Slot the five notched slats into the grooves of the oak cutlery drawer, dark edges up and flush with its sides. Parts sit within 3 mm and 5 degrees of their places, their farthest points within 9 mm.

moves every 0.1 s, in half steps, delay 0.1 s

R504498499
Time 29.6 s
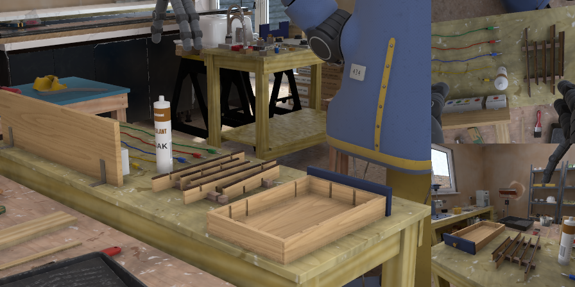C516 R472552670499600500556500417152t500408677i515590678m485590678e499458778

B500500506
B500500521
B500500538
B500500549
B500500550
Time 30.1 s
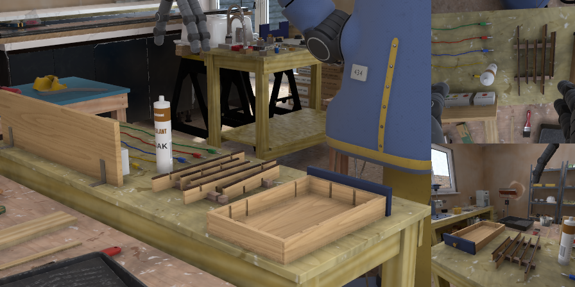C516 R479552653500600500564500423152t500408677i515590678m485590678e494458764

R502496501 B500500540
B500500523
hold
hold
hold
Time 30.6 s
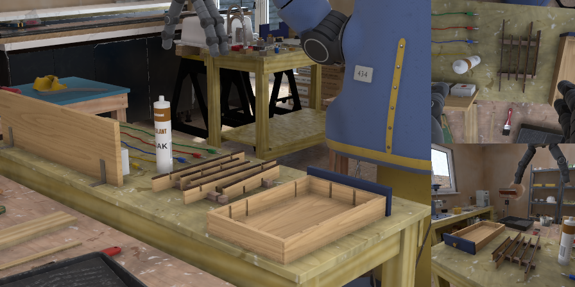C516 R485552642499600500570500428152t500408677i515590678m485590678e492458753

hold
R506512498t500505500i500495500m500495500
R508528500t500512500i500488500m500488500
R508540500i500489500m500489500
R510548499499500498500t500510499i500490499m500490499
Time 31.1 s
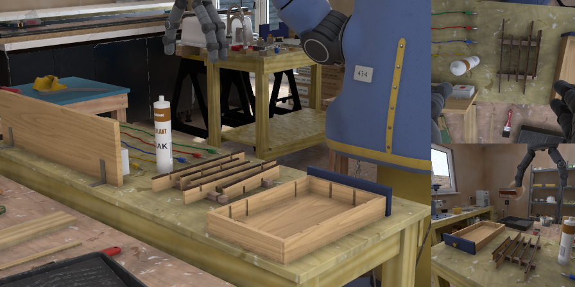C516 R485556642499600500570500428143t500417677i515581679m485581679e490460753

R510558499498500499500t500507499i500490499m500490499e468530503
R513564501497500497500t500507500i500489500m500489500e466532503
R515566500497500497500t500506500i500488500m500488500e463538502
R513568501497500497500t500507500i500487500m500487500e461542502
R513570501497500497500t500507500i500488500m500488500e463542500
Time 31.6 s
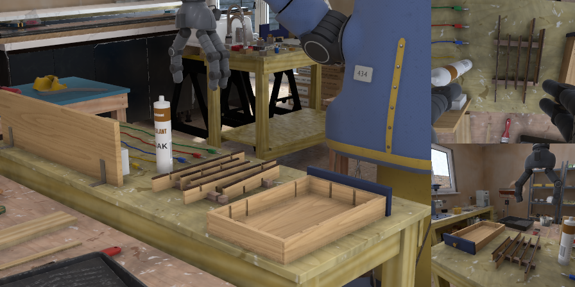C516 R488576641502600498570497428111t500429677i515563678m485563678e480469752

R512568499497500497500t500508500i500488500m500488500e462540498
R512568499495500497500t500508500i500488500m500488500e464542497
R515570500t500509500i500488500m500488500e466542497
R513570501497500497500t500509500i500488500m500488500e467544494
R513568501497500497500t500510500i500488500m500488500e467542494
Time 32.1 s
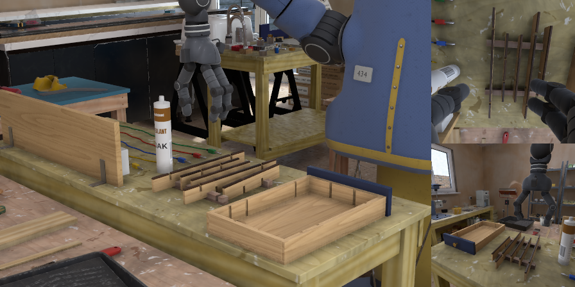C516 R491596641505600496570494428081t500442677i515545678m485545678e472479750

R512566499t500510500i500488500m500488500e467542494
R513562501498500499500t500511500i500488500m500488500e471540493
R510556499498500499500t500512500i500488500m500488500e474538495
R510550499498500499500t500512500i500488500m500488500e468548496
R510540499t500512500i500488500m500488500e464556497
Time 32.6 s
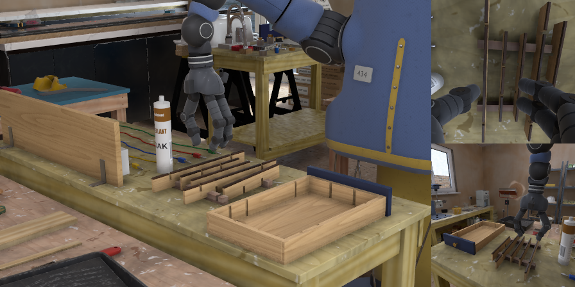C516 R493611641506600494570491429050t500457677i515529678m485529678e466487748

R506530500t500512500i500494500m500494500e473544499
R504516501t500512500i500495500m500495500
Rt500512500i500496500m500496500
Ri500499500m500499500
Rt500505498i500494498m500494498
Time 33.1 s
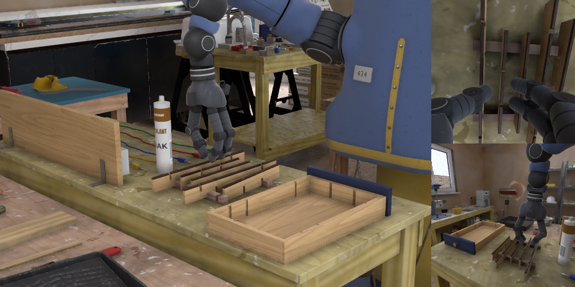C516 R494617641507600493569491429020t500476677i515519678m485519678e461495746

Rt500503500i500499500m500499500
Rt500505499i500497499m500497499
R504496499t500512496i500492497m500492497
R506494498t500502501i500501501m500501501
Rt500502500i500498500m500498500
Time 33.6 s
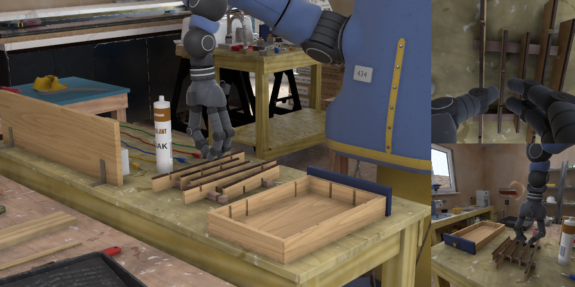C516 R494617641507600493569491429006t500485674i515513676m485513676e461495746

Rt500495503i500505502m500505502
hold
hold
R499516498t500499500
R499534496498502501500
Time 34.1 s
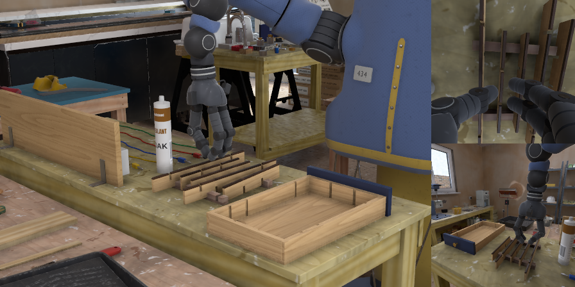C516 R494618641507600493569491429014t500481677i515517678m485517678e461496746

R499538496
R502528499t500505500i500496500m500496500
R502514501i500495500m500495500e497508495
R502504501t500505500
Rt500505500i500495500m500495500
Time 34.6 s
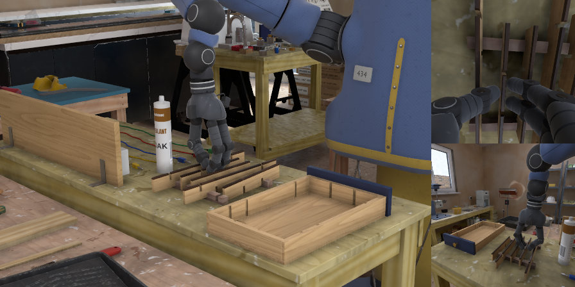C516 R493625640506600492569490428006t500486677i515513678m485513678e459499744

Rt500505500i500495500m500495500
Rt500501500i500499500m500499500
Rt500509496i500494497m500494497
Rt500517491i500487494m500487494
Rt500523488i500483492m500483492
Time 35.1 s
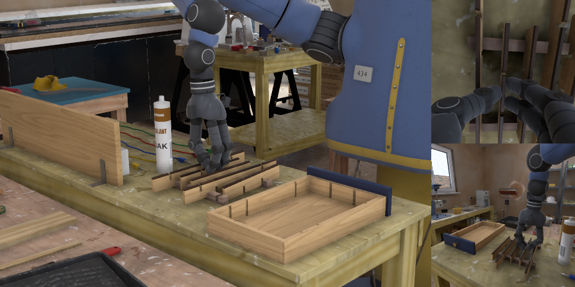C516 R493625640506599492569490428001t500488677i515511678m485512678e459499744

R504494499t500521488
R504474499t500521489i500482492m500482492
R505452495500498500500
R515436469500492500500
R529432438500482500500e531458446
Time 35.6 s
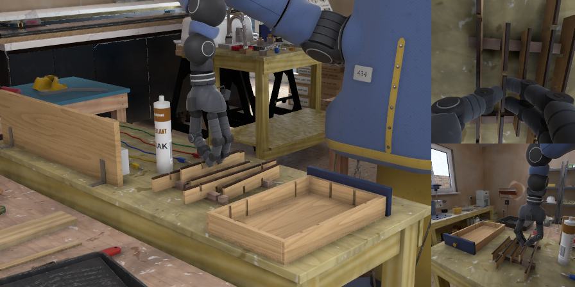C516 R495617638507599492571490430000t500489676i515511678m485511678e461496744

R541450412502460501500e536460412
R548474400500442500500e538472395
R547492398500434500500e539482390
R544494403498432501500e543484391
R545496405498432501500e548486394
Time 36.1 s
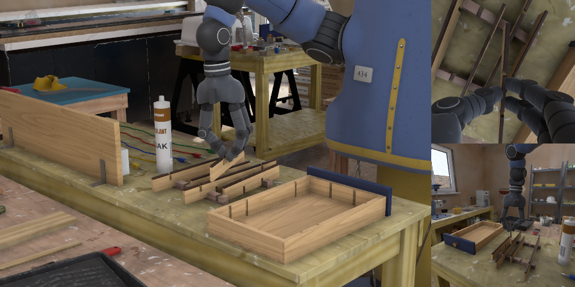C516 R505610615509600497594491468000t500489676i515511678m485511678e471488722

R545496405498434501500e556488394
R546498403498432501500e563490394
R546498403498432501500e569490394
R544498403498432501500e576492397
R546498403498434499500e583496399
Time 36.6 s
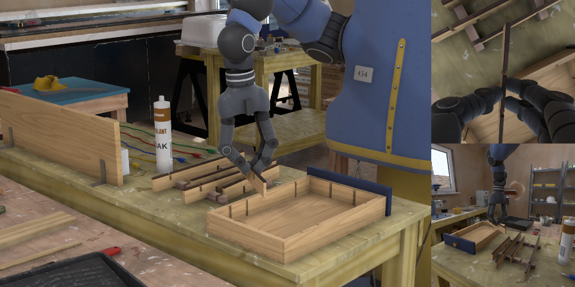C516 R519610586509599504592490537000t500489676i515511678m485511678e493483686

R546500403498442501500
R545502407498452501500
R535508429498472501500
R522512453498488501500
R511508478
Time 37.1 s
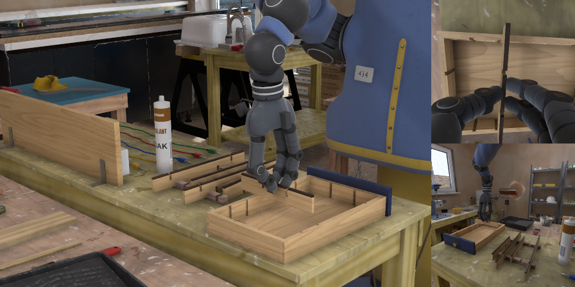C516 R528612565508599507573489567000t500489676i515511678m485511678e510484667

R505500495
hold
hold
R505502497
R507506494
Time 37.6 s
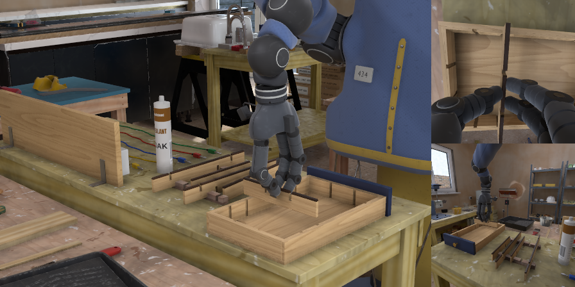C516 R529613563508599507573490568000t500489676i515511678m485511678e512486664

R505510497
R504510499
R502508501
R502506501
R502506501
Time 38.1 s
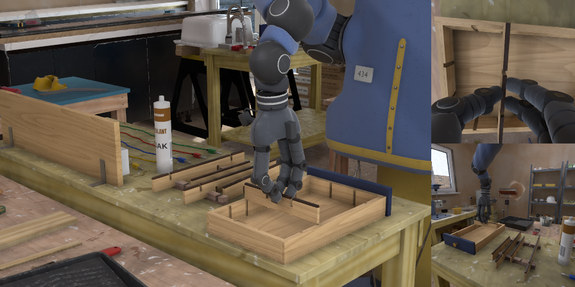C516 R530616563508599507573490568000t500489676i515511678m485511678e511487663

R504506501
R504504501497500503500
R505504503493500506500
R507506504492500508500
R507508504492500510500
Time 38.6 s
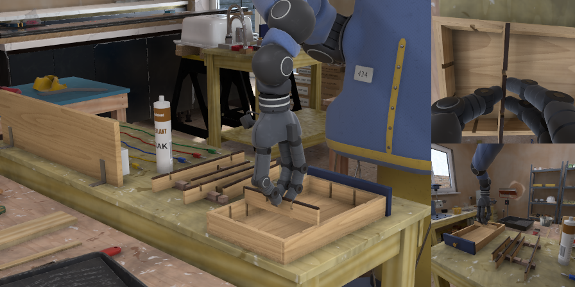C516 R530618563504600503573495568000t500489676i515511678m485511678e510487664

R507508502494500508500
R504508501e503500497
R504504501499500502500e505502495
Re501504496
hold
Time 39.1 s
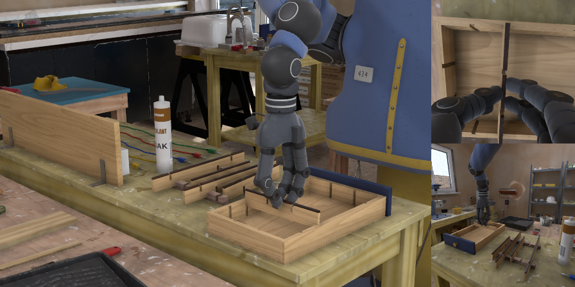C516 R531619563500600499573501568000t500489676i515511678m485511678e510486665

hold
R501506498505500495500
R499512496510500489500
R499518496510500491500
R501522498507500494500
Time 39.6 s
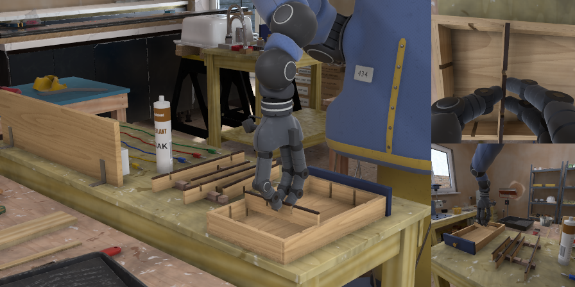C516 R530621563505600504573493568000t500489676i515511678m485511678e510489663

R504522499503500497500
R504520499503500497500
R504518499
R504516499t500520490i500482491
R504510501
